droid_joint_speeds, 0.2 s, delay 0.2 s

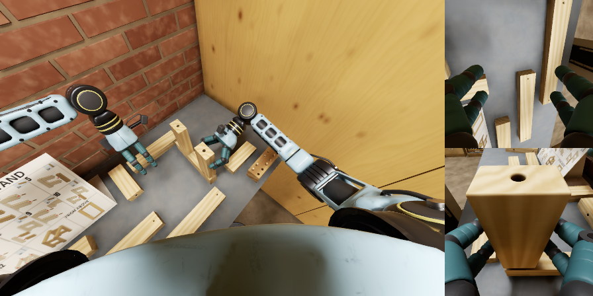R joints 30 17 -37 79 95 -95 3, 381 12 942, -51 75 -43, 82 57 0, 56, tips 19 -36 130, 19 36 131, -19 36 131, -19 -36 131. L joints 89 64 -98 111 107 -84 83, 380 221 993, -29 -21 -93, -74 -57 36, 84, tips 19 50 131, 19 -50 131, -19 -49 131, -19 50 131. Torso joints 766. Base. Camera 121 -8 1450, 51 -7 -86, -13 -99 0

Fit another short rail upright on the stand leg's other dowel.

[-0.01, -0.02, -0.02, -0.08, -0.02, 0.01, -0.08, 0.63, 0.000, 0.000, 0.000, 0.000, 0.000, 0.000, 0.000, 0.000, 0.000, 0.000, 0.000, 0.000, 0.00, 0.00, 0.00, 0.00, 0.00, 0.00, 0.00, 0.25, 0.000, 0.000, 0.000, 0.000, 0.000, 0.000, 0.000, 0.000, 0.000, 0.000, 0.000, 0.000, 0.000, 0.000, 0.000, 0.00]
